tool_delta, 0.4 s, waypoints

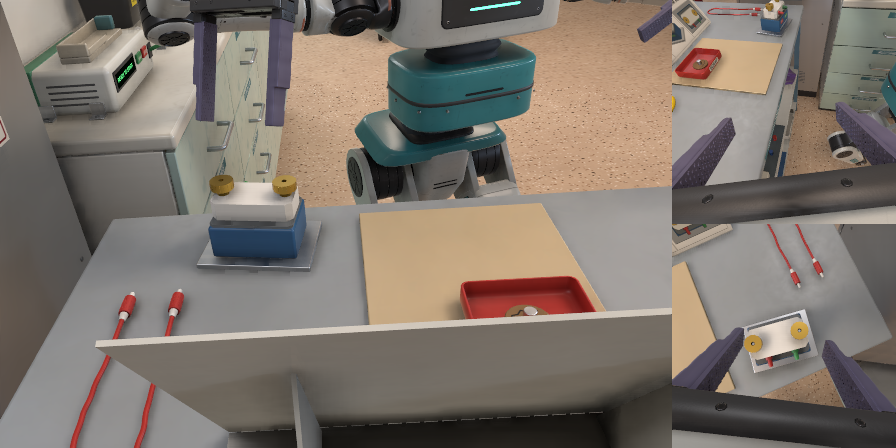R -135 267 666, -12 91 -40, -86 11 50, 100. L 466 261 806, -81 56 -18, -28 -9 96, 128. Camera 449, -3 55 84, 100 6 0

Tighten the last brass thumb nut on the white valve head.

R491487472503527474500 L500500500
